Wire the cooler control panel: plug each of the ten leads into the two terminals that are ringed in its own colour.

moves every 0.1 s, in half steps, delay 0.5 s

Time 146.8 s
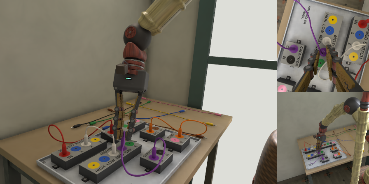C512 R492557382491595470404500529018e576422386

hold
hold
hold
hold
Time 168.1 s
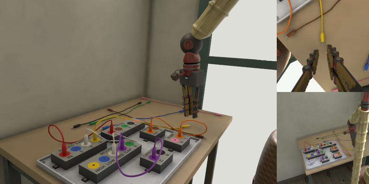C512 R559562449514599506453501588022e603415400

R455526474490498520500
R467528481493500514500
R485528490495500509500
R497524496
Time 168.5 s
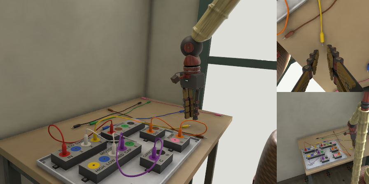C512 R560564449514599507455500589022e603416401

R502514501
Re482494513
R503504499500500500478
hold
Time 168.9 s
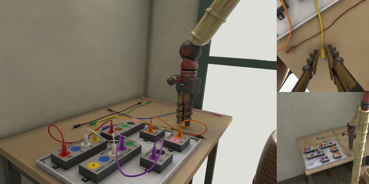C512 R551569444502600500454501589022e600418403

hold
hold
hold
hold
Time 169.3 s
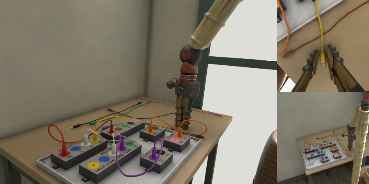C512 R550572444500600500454500589021e598419404

hold
hold
R505502496
hold
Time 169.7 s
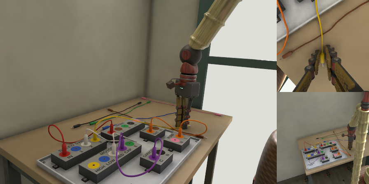C512 R550572444500600500454500589011e598419405

Re491498509
hold
hold
hold
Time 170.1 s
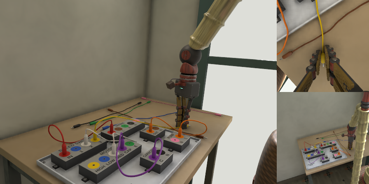C512 R550572444500600500454500589009e598419405

R499464493498498504500
R494424486497496505500
R490390484496496507500
R486384479495494506500
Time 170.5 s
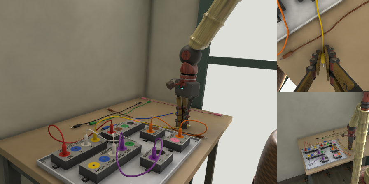C512 R550572444500600500454500589009e598418405

R474388468491492509500
R459400454489490512500
R446420436488488514500
R436444419486486518500
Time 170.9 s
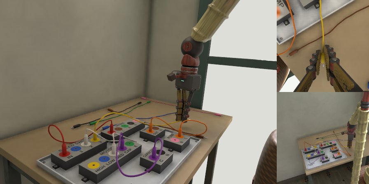C512 R549562442497600499452499588009e602415401

R427470410485484519500
R424486407484484521500
R423494406483486520500
R423494406483486520500
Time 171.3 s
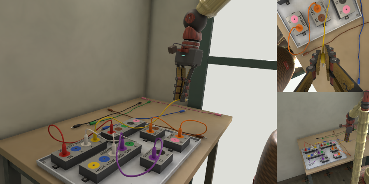C512 R541540433490599494447500585009e614407390

R423496406483486520500
R424498407481484519500
R423496406481484519500
R422496408482486518500
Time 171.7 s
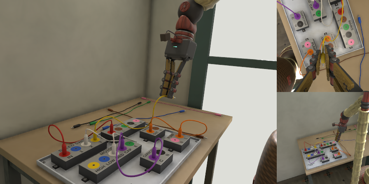C512 R525534414478596482438500578009e615406385

R423496406482486518500
R423498406480486517500
R424498408480486517500
R426504412480484517500
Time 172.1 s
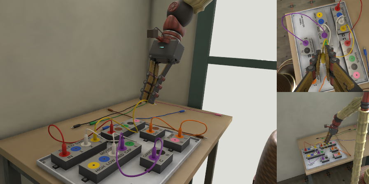C512 R508534393469590468429500571009e608408385

R431520419477484518500
R440538428478486516500
R458560451479488514500
R474570473483490511500
